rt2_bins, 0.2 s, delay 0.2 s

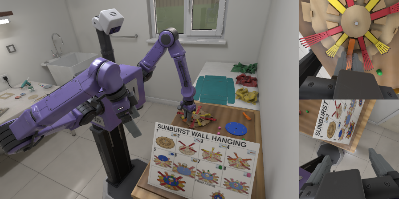R 396 -244 405, 24 20 -95, 64 -77 0, 94. L 369 285 52, 0 0 -100, 93 -38 0, 17. Base. Camera 732 -595 791, -51 68 -52, 83 55 -9

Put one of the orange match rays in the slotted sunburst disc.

0 128 128 128 128 128 128 0 129 127 123 128 128 128 255 128 128 128
